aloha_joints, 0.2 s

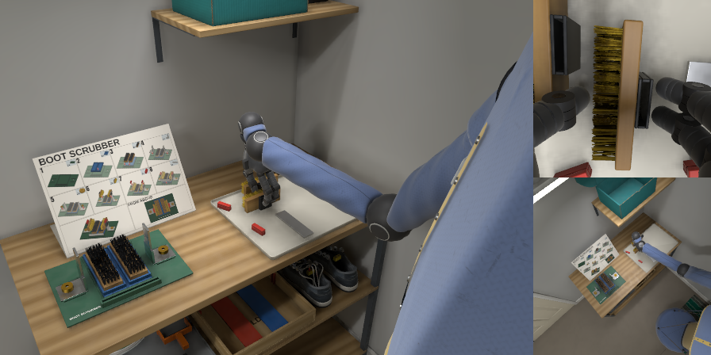R joints 27 19 -1 76 31 -109 162, 821 -540 52, -7 -12 -99, -94 34 2, 61, tips 0 -42 177, 15 41 178, -15 41 178. Torso joints 926. Base. Camera 83 538 901, 48 -71 -52, -83 -56 1
[0.466, 0.332, -0.021, 1.330, 0.539, -1.906, 2.823, 0.40, 0.000, -0.042, 0.177, 0.015, 0.041, 0.178, -0.015, 0.041, 0.178, 0.926, 0.000, 0.000, 0.000]

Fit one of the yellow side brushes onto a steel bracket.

[0.470, 0.332, -0.022, 1.325, 0.539, -1.905, 2.823, 0.40, 0.000, -0.042, 0.176, 0.015, 0.041, 0.178, -0.015, 0.041, 0.178, 0.926, 0.000, 0.000, 0.000]
